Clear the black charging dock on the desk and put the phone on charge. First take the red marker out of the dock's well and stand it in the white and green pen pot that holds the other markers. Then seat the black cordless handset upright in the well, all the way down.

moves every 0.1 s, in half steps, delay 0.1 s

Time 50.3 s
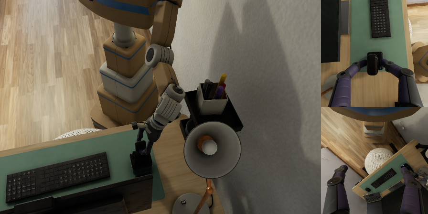C556 R427631464500600500586500450126t500426646i500574647e408572520 L489721355459590487475503597033t500524646i500475646e505675429

hold
hold
L499490504
L499474504
L499454504
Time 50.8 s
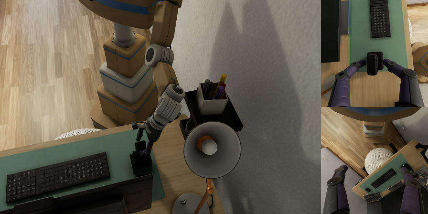C556 R427631464500600500586500450126t500426646i500574647e408572520 L489721355459590487475503597040t500528646i500472646e505675429

L501436504
L506428506
L509424506
L509432506
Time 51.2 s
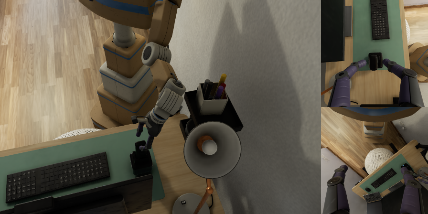C556 R427631464500600500586500450126t500426646i500574647e408572520 L489710355459590486475504597040t500528646i500472646e502671427

L507446507
L504462507
hold
hold
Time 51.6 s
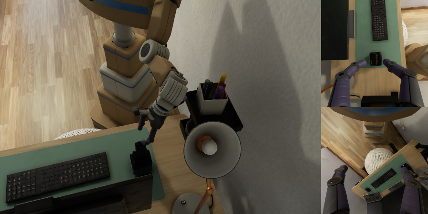C556 R427631464500600500586500450126t500426646i500574647e408572520 L491700356459590486475503597040t500528646i500472646e500667425

hold
L500496503
hold
hold
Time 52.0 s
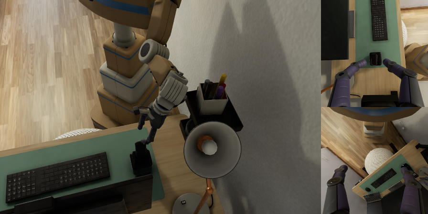C556 R427631464500600500586500450126t500426646i500574647e408572520 L491699356459590487475503597040t500528646i500472646e500667425

hold
hold
hold
hold
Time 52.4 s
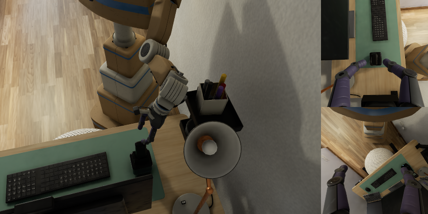C556 R427631464500600500586500450126t500426646i500574647e408572520 L491699356459590487475503597040t500528646i500472646e500667425

done
